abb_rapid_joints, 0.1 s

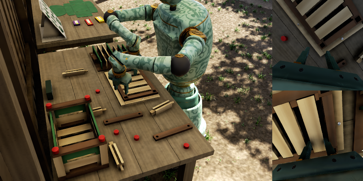R joints 104 10 -100 117 -124 96 -102, 362 11 23, 0 0 -100, -1 -100 0, 41. L joints 113 52 -103 100 135 -94 -67, 514 238 78, -10 -20 -98, -64 76 -9, 54. Torso joints 216. Base. Camera 819 1300 869, -28 -76 -59, -94 34 0
T_ROB_R: MoveAbsJ [103.7,10.4,-100.4,117.0,-124.0,96.5,-101.8], vmax, fine, tool0;
T_ROB_R: g_MoveTo 40.8;
T_ROB_L: MoveAbsJ [112.9,51.8,-103.2,100.0,135.1,-94.4,-66.8], vmax, fine, tool0;
T_ROB_L: g_MoveTo 53.8;
Set_torso [216.4];
Set_base [0.0,0.0,0.0];

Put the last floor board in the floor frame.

T_ROB_R: MoveAbsJ [103.6,10.4,-100.6,117.2,-124.2,96.4,-101.7], vmax, fine, tool0;
T_ROB_R: g_MoveTo 55.8;
